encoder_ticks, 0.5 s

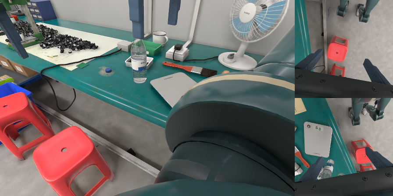R joints 19 134 15 112 -35 102 -153, 258 -327 310, 0 0 -100, 0 100 0, 110. L joints 135 -1 -104 66 -44 97 -115, 413 -58 283, 0 0 -100, 0 100 0, 110. Torso joints 294. Camera 81 -66 385, 46 -59 -66, -79 -62 0
2270,3572,2223,3326,1646,3212,309,110,3583,2033,868,2797,1552,3152,734,110,294

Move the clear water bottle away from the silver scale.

2266,3584,2232,3304,1656,3227,301,110,3591,2028,869,2776,1559,3167,726,110,246
